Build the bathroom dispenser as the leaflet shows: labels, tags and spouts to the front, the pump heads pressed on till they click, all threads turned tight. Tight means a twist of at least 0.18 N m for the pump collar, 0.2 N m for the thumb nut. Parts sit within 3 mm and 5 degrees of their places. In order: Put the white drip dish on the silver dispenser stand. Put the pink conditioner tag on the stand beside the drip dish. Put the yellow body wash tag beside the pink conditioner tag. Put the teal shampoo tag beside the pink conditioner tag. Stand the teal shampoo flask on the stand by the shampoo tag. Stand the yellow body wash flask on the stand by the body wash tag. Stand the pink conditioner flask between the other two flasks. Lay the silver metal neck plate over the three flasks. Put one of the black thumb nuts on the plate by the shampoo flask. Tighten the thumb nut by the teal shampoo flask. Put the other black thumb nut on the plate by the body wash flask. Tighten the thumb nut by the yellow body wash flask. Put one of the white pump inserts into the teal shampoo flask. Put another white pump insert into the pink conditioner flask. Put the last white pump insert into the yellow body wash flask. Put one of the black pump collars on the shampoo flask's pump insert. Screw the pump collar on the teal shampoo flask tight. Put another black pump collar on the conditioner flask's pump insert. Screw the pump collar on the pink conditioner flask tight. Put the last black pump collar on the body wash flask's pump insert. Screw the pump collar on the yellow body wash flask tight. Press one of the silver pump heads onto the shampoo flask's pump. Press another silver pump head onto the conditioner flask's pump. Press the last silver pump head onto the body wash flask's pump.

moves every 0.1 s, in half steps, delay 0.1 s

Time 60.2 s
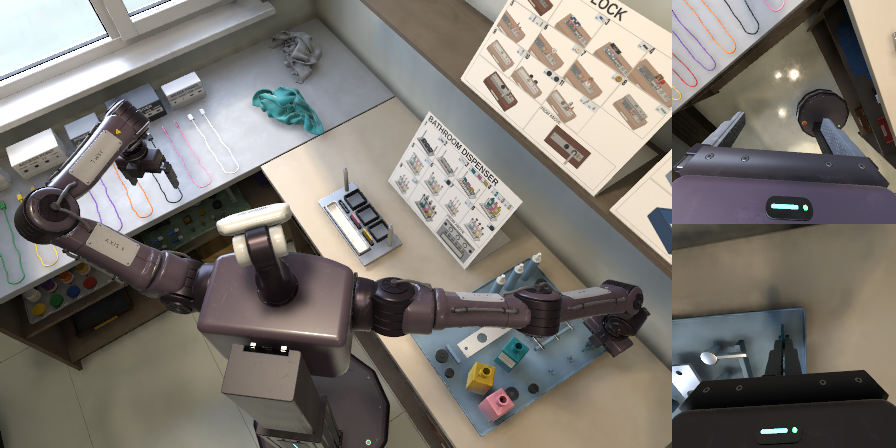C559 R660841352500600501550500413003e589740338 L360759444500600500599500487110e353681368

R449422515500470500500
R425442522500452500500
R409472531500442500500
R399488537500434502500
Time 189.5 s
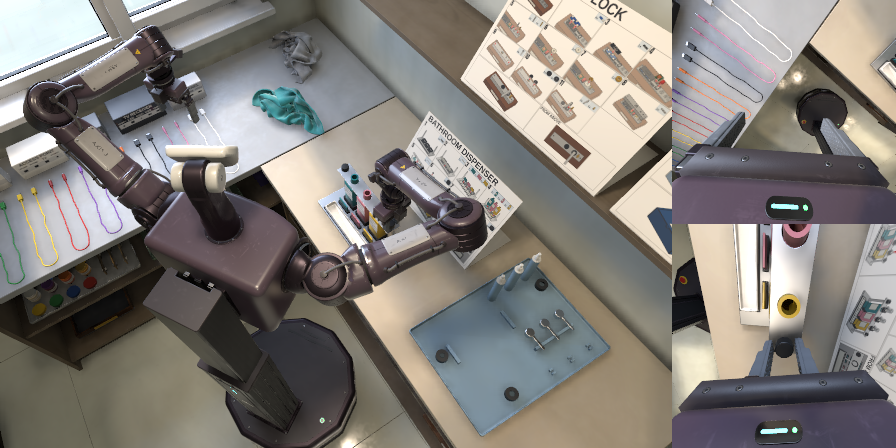C559 R522815438500600500561501579031e553715378 L369753501500600500590500456110e338674432

R500500498502400500500
R500498498500400500500
R498498498500400500500
R500498498500400500500e500498502
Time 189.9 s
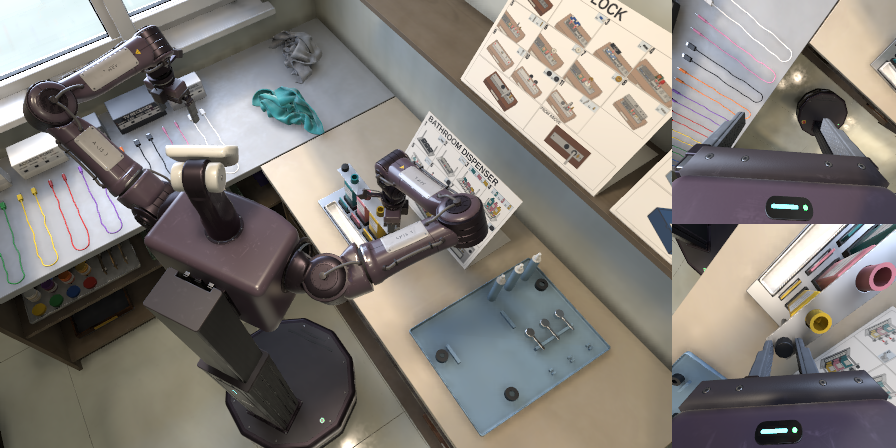C559 R523815438500600500489500599031e552712379 L369753501500600500590500456110e338674432

R500498498500400500500
R501500496500402500500
R500500498502402500500e500504502
R500500498502400500500
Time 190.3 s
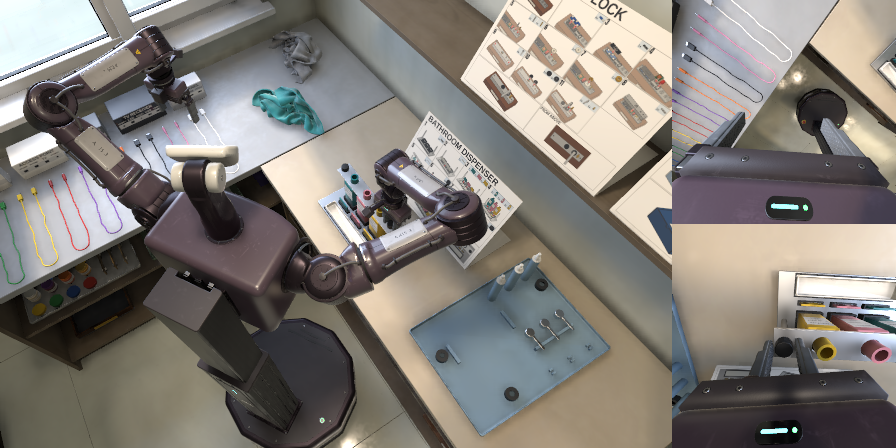C559 R523815438500600499423500564031e551712379 L369753501500600500590500456110e338674432

R501498496500400500500
R500498498500400500500e499504506
R500498498500400500500
R500500498500400500500
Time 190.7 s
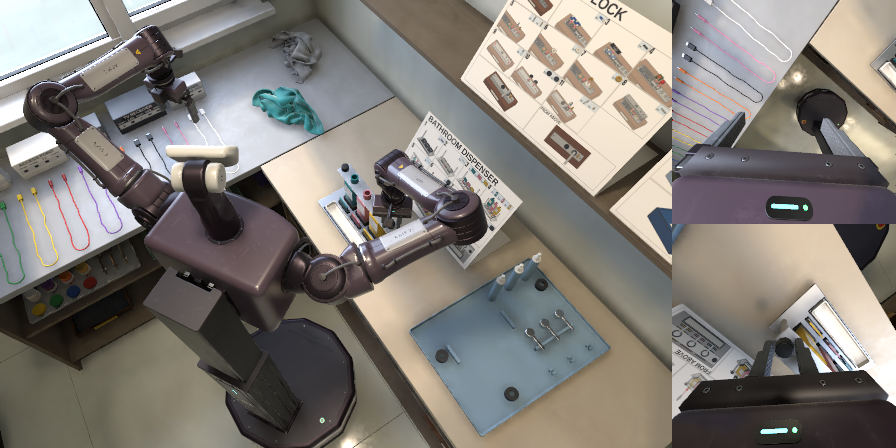C559 R523815438500600500400500491031e551712379 L369753501500600500590500456110e338674432

R498500498502400500500e500504502
R498498498502402500500
R501498496500402500500
R500500498500400500500e502510502
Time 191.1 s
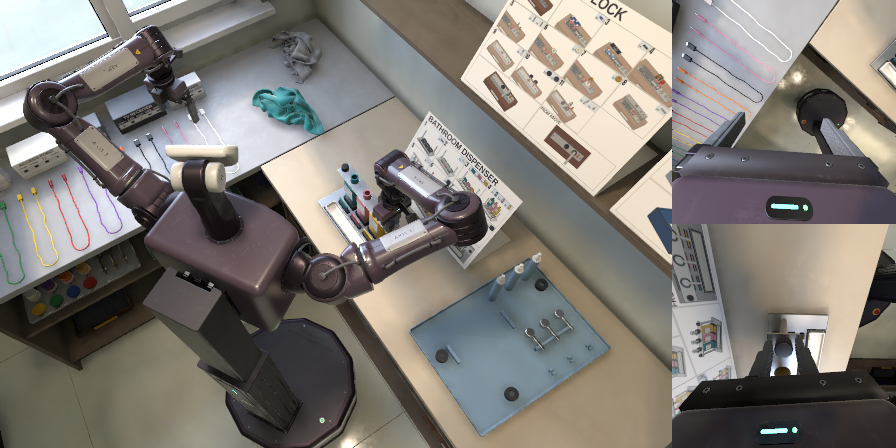C559 R522815438500600500434500425031e551711379 L369753501500600500590500456110e338674432

R500500498500400500500
R501500496500400500500
R500498498500408500500
R500498498500444500500
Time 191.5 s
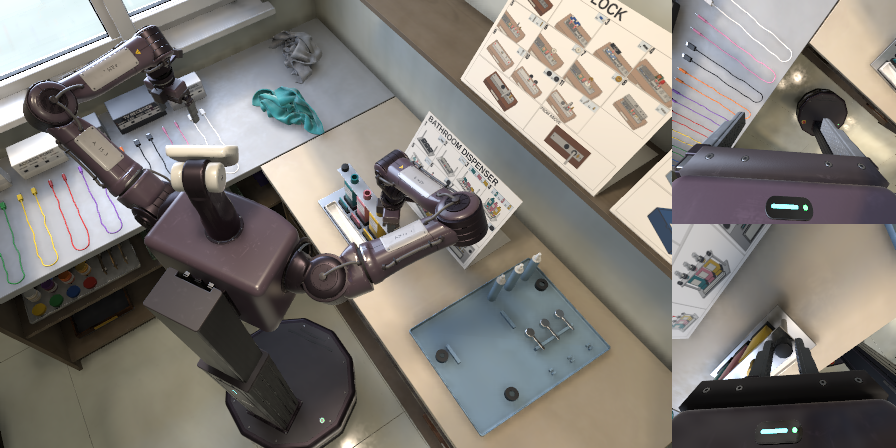C559 R523815438500600500505500400031e551711379 L369753501500600500590500456110e338674432

R500498498500482500500
hold
R500500498500500500469
hold
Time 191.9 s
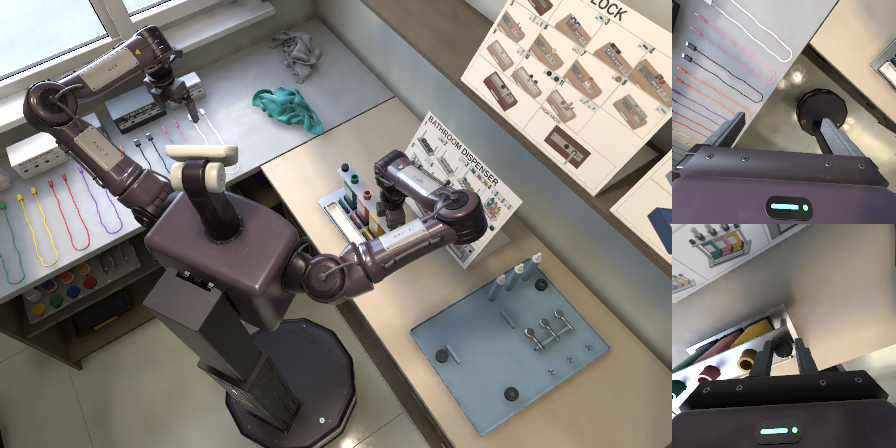C559 R523815438500600500522500402031e551710379 L369753501500600500590500456110e338674432

hold
hold
hold
hold
hold
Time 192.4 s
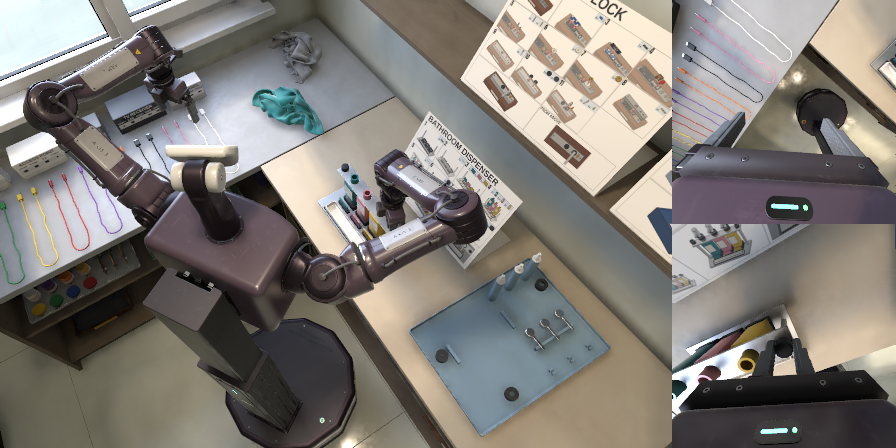C559 R523815438500600500521500402025e551710379 L369753501500600500590500456110e338674432

hold
hold
hold
R499498496
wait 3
R499498496500542500500
R499498496500586500500
R499498496500600500500
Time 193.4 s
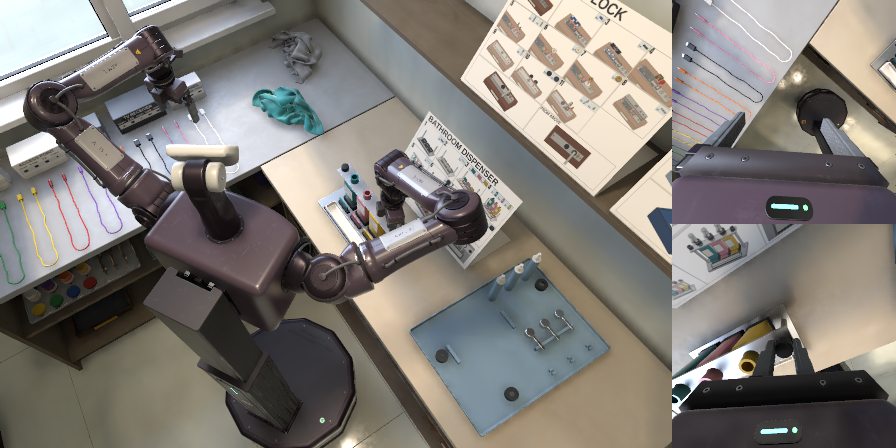C559 R523815438500600500499500400025e552712378 L369753501500600500590500456110e338674432

R499498496500600500500e502512502
R499498496500600500500
R499496496500600500500
R499496496500600500500
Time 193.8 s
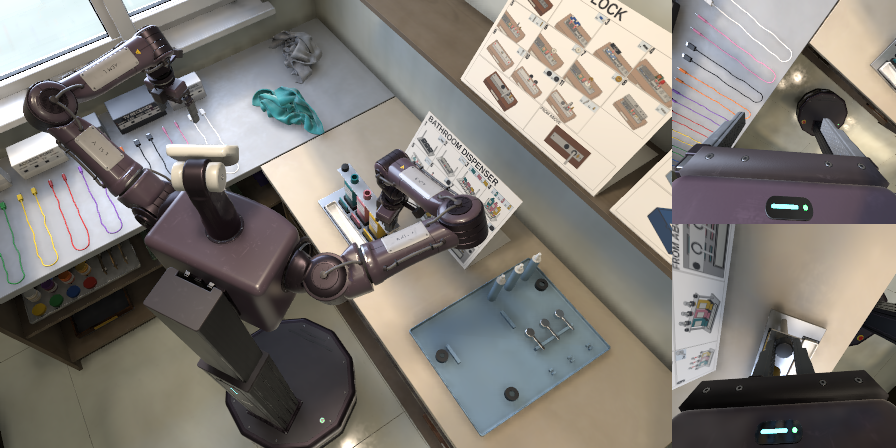C559 R523815438500600500430500429025e553715378 L369753501500600500590500456110e338674432

R499496496500600500500e502510500
R499496496500602500500
R499496496500602500500
R499496496500600500500
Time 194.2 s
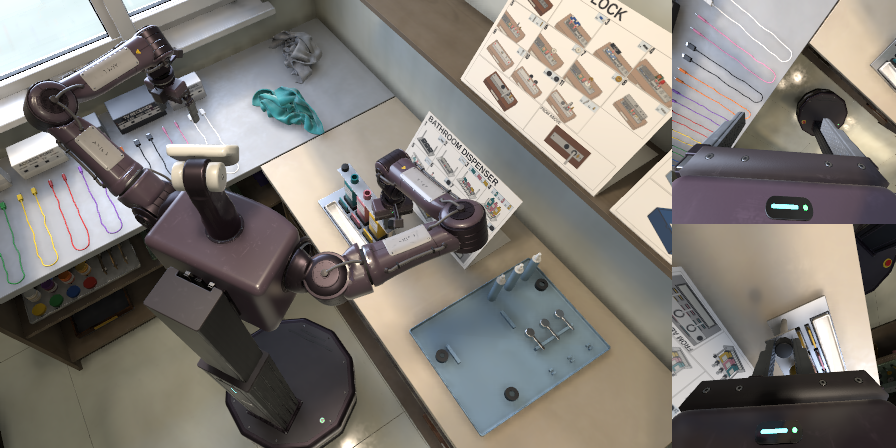C559 R523815438500600500400500499025e553719377 L369753501500600500590500456110e338674432

R499496496500600500500e499508504
R501496496500600500500
R501496496500600500500e500498502
R501496496500600500500e496494507
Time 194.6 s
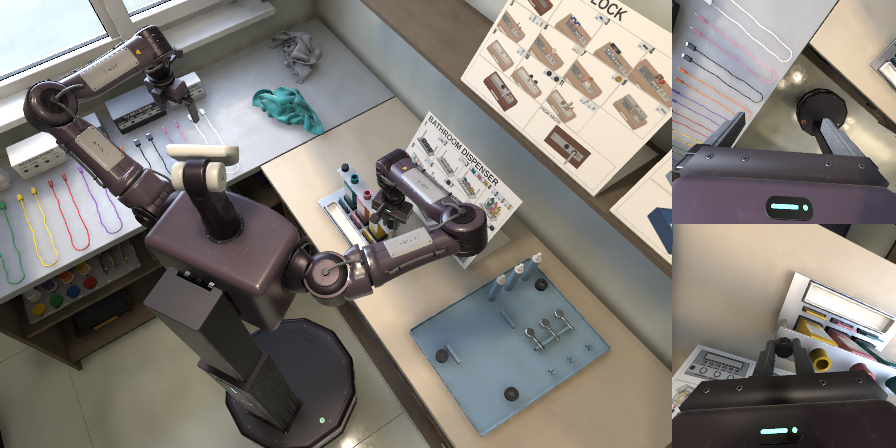C559 R522815438500600500427500569025e554720376 L369753501500600500590500456110e338674432

R501496496500600500500
R501496496500600500500
R501496496500600500500e500496502
R501496496500600500500e497488505
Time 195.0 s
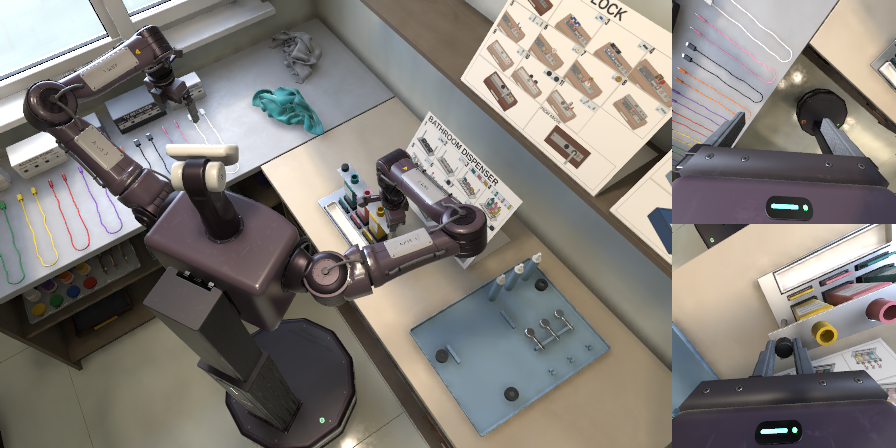C559 R522815438500600500496500600025e554720376 L369753501500600500590500456110e338674432

R501496496500600500500
R501496496500600500500e499508504
R501496496500600500500e496492507
R501496496500600500500
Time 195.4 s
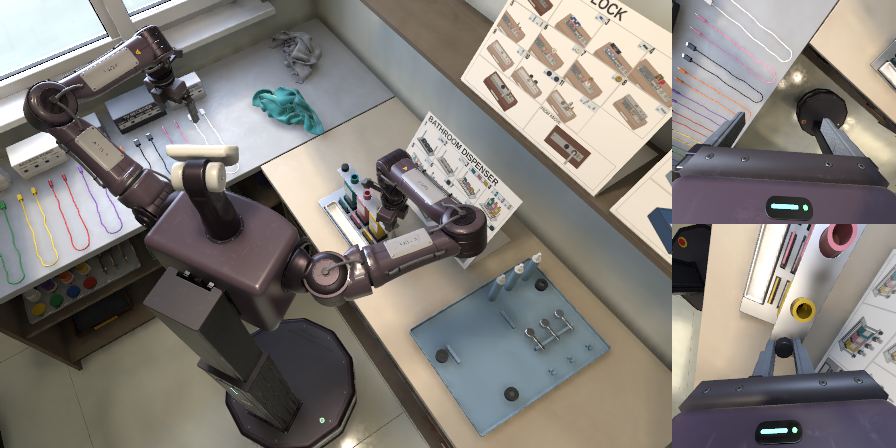C559 R522816438500600500567500575025e554720377 L369753501500600500590500456110e338674432

R501496496500600500500e500504502
R501496496500600500500e500498502
R499496496500592500510e496492507
R499496496500558500507
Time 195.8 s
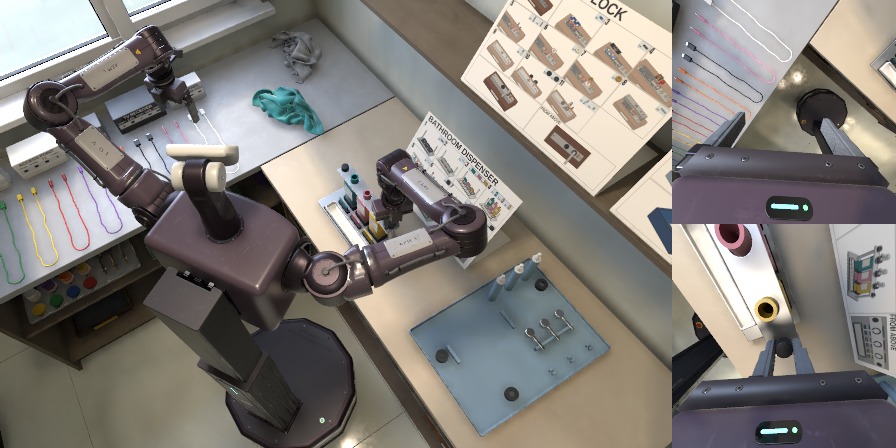C559 R523816438500600500600500508025e554720376 L369753501500600500590500456110e338674432

hold
hold
hold
R500498498500500500500
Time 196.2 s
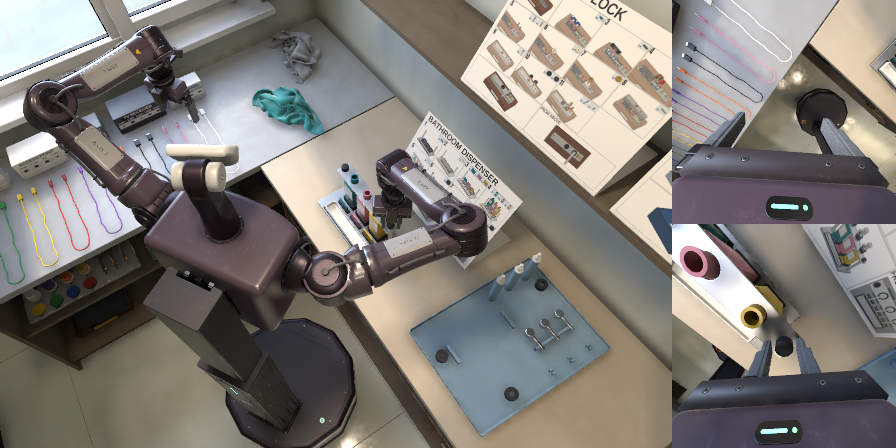C559 R522815438500600500600500491034e554720376 L369753501500600500590500456110e338674432

hold
hold
hold
hold
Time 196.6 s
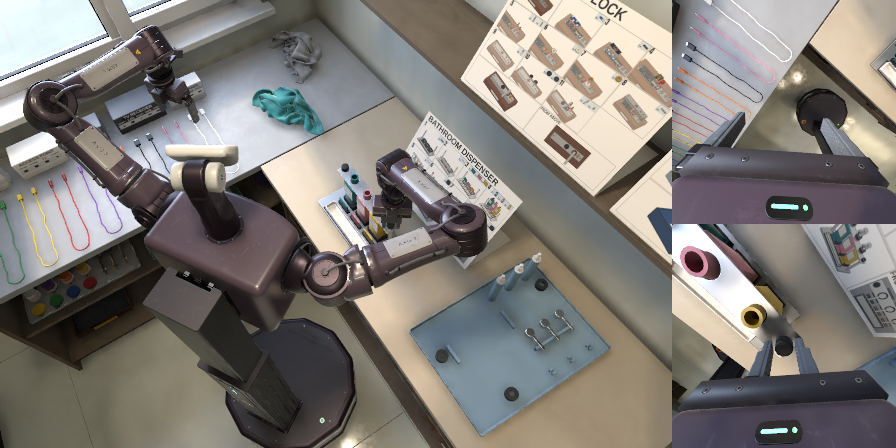C559 R522815438500600500600500491032e554719376 L369753501500600500590500456110e338674432

R500500498500456500500
R500500498500414500500e497482505
R500498498500402500500
R500498498500400500500
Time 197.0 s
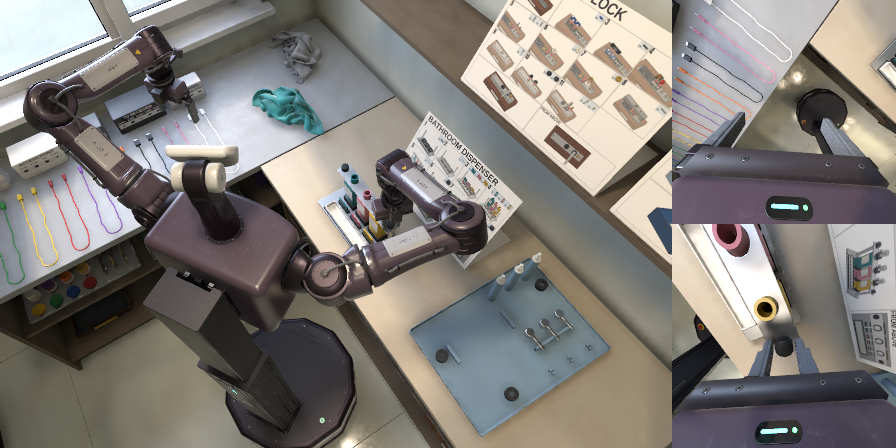C559 R523815438500600500591500541032e553717377 L369753501500600500590500456110e338674432

R500498498500400500500
R501500496500402500500e494484509
R501500496502400500500
R500498498502400500500
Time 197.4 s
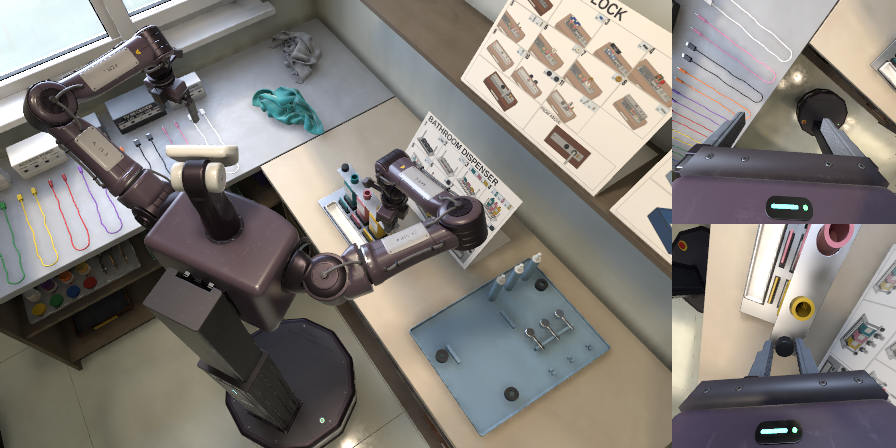C559 R523815438500600500536500593032e552714378 L369753501500600500590500456110e338674432

R500498498500402500500e494484509
R498498498500400500500
R498498498500400500500e499502504
R500500498500400500500
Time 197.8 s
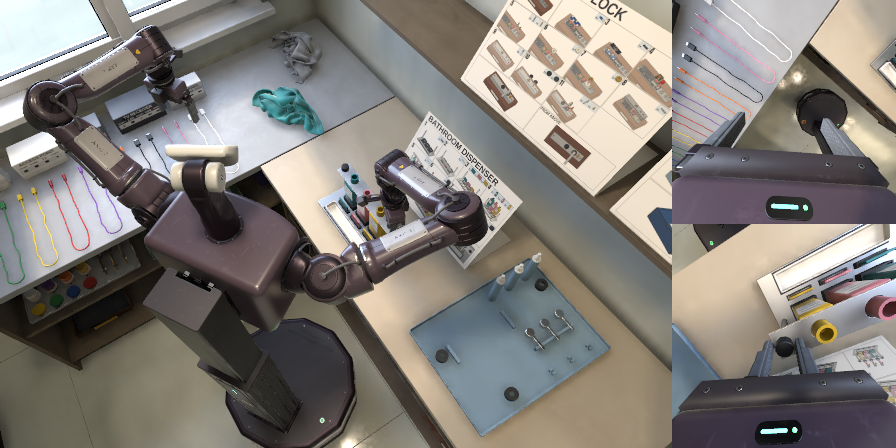C559 R522815438500600500461500592032e552712379 L369753501500600500590500456110e338674432

R503500497500402500500
R500498498502402500500
R498498498502400500500e500502502
R498498498500400500500
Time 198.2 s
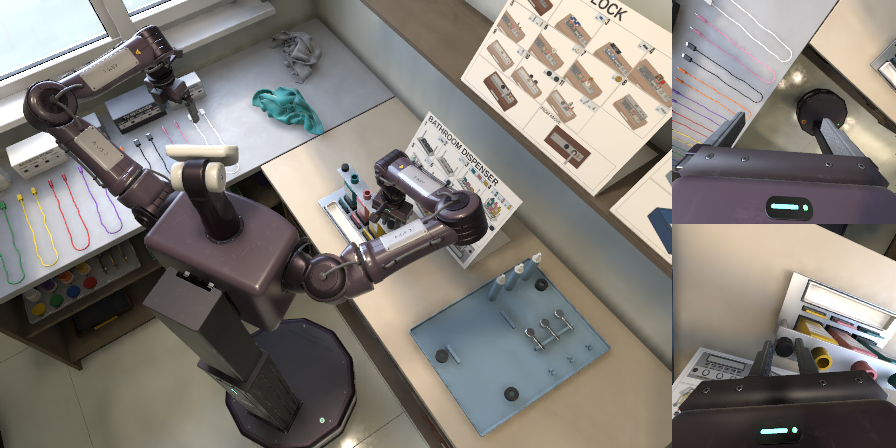C559 R522815438500600500408500539032e551711379 L369753501500600500590500456110e338674432

R501500496500400500500e500502502
R500500498500400500500
R500500498500400500500
R500498498502400500500e500504502
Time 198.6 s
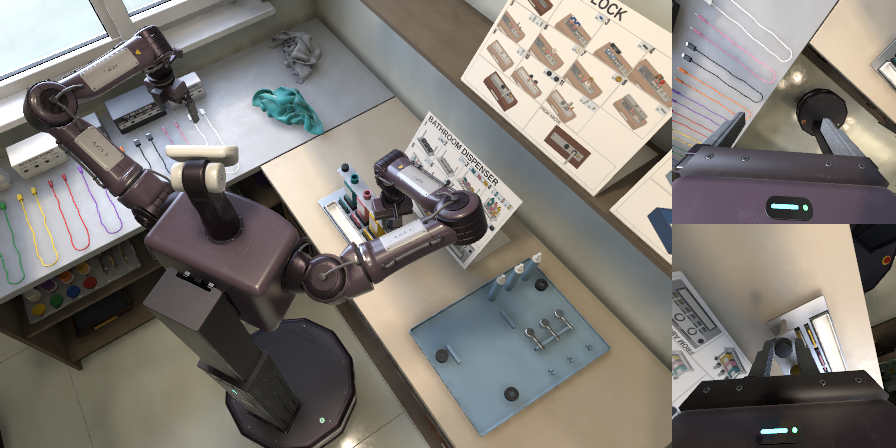C559 R522815438500600500407500463032e551710379 L369753501500600500590500456110e338674432

R500498498500402500500e504512499
R501498496500402500500
R501500496500400500500e500502502
R500500498500400500500
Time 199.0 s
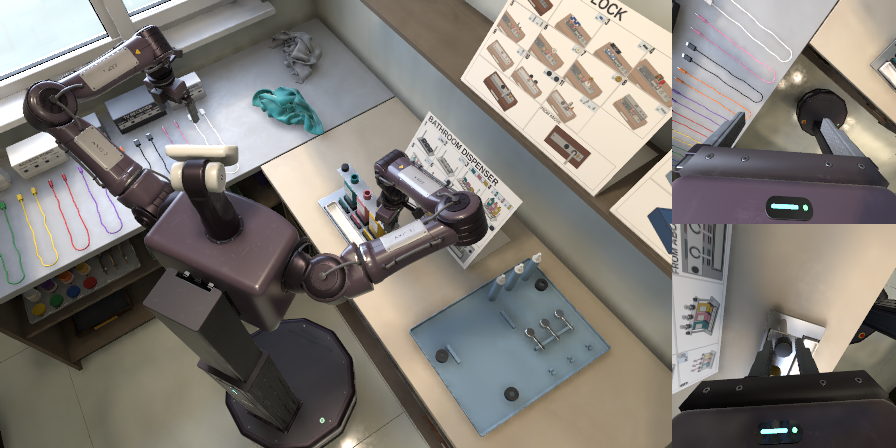C559 R523815438500600500459500409032e552712379 L369753501500600500590500456110e338674432

R500500498500400500500
R500498498500408500500
R498498498500444500500
R498498498500482500500
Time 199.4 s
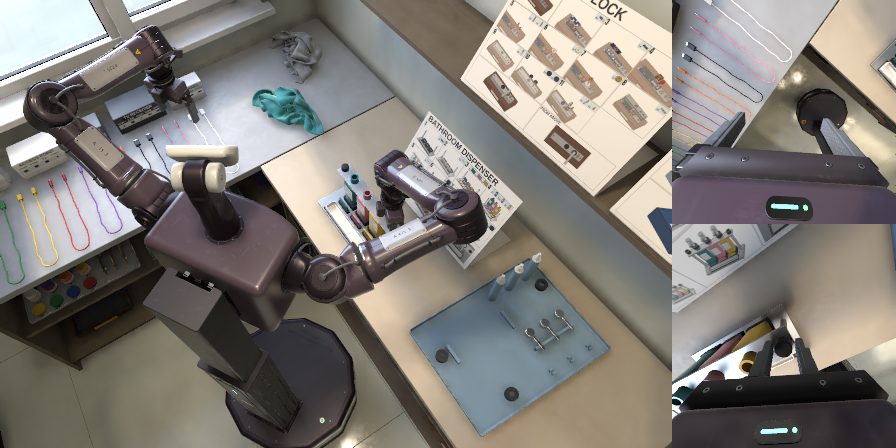C559 R522815438500600500520500402032e551710379 L369753501500600500590500456110e338674432

R500498498
R500498498500500500469
hold
R500500498
hold
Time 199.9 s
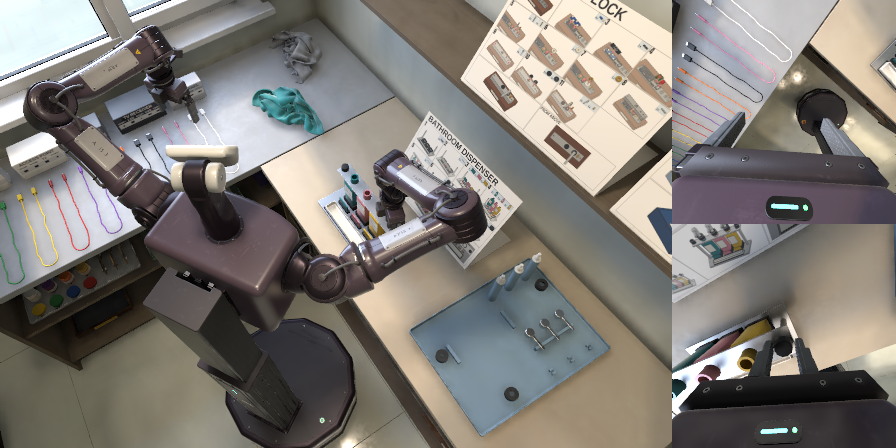C559 R522815438500600500521500402026e551710379 L369753501500600500590500456110e338674432

hold
hold
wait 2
R501500496500542500500
R501500496500586500500
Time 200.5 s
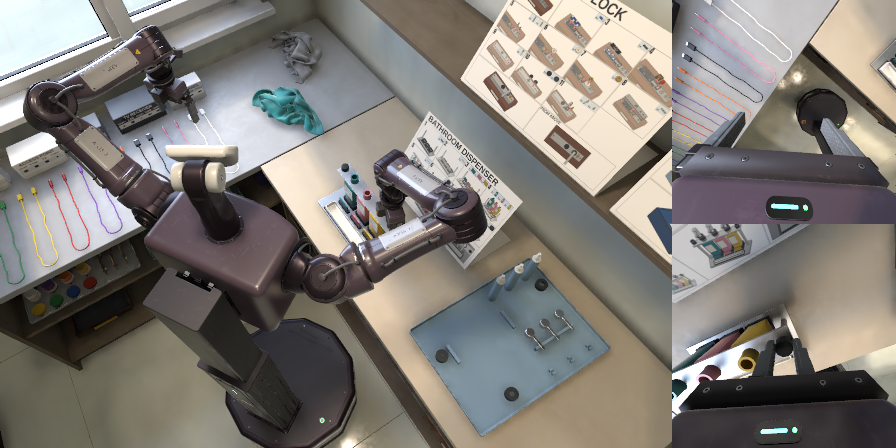C559 R522815438500600500508500400025e551711379 L369753501500600500590500456110e338674432

R501500496500598500500
R501500496500600500500
R501500496500600500500
R501500496500600500500e505512497
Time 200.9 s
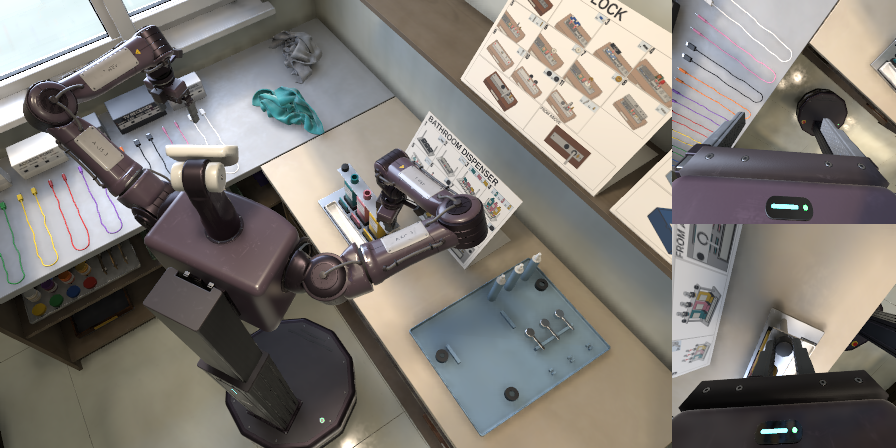C559 R522815438500600500437500423025e552715378 L369753501500600500590500456110e338674432

R501500496500600500500
R501500496500600500500
R501498496500600500500
R499498496500598500500e502512500
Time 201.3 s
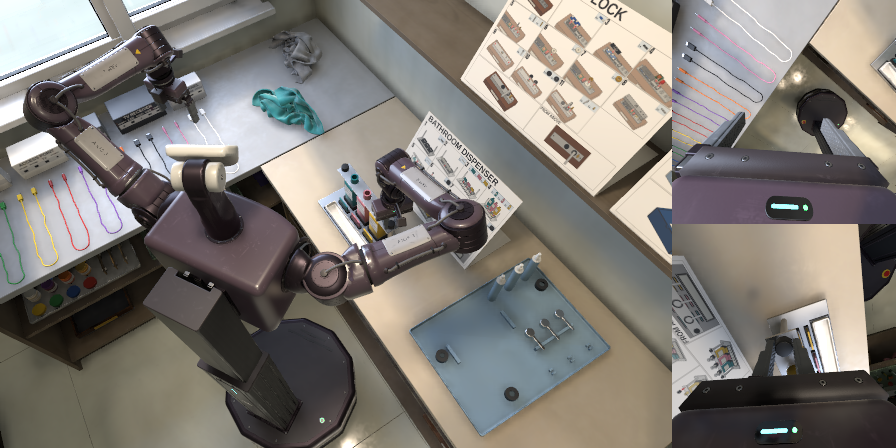C559 R523815438500600500401500489025e553718377 L369753501500600500590500456110e338674432

R499498496500598500500
R499498496500600500500
R499498496500600500500e502508498
R499498496500600500500e497492505
